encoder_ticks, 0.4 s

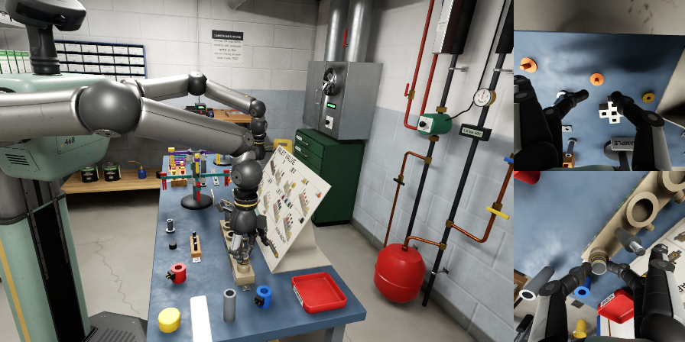R joints 102 9 -121 66 -67 22 80, 640 -90 80, 0 1 -100, 37 93 1, 19, tips 0 -20 144, 23 84 143, 0 17 146, -23 84 143. L joints 108 53 -132 69 -69 20 -143, 572 513 76, -1 -1 -100, 37 -93 0, 33, tips 0 27 145, 23 -100 131, 0 -24 146, -23 -100 131. Torso joints 744. Base. Camera 758 -742 564, -13 93 -35, 99 16 5
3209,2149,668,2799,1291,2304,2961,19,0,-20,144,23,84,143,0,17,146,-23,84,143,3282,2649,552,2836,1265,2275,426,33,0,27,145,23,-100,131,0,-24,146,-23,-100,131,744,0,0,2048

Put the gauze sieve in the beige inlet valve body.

3202,2148,667,2798,1295,2298,2962,3,0,-8,140,23,89,139,0,-1,139,-23,89,139,3282,2649,552,2836,1265,2275,426,33,0,27,145,23,-103,128,0,-24,146,-23,-103,128,744,0,0,2048
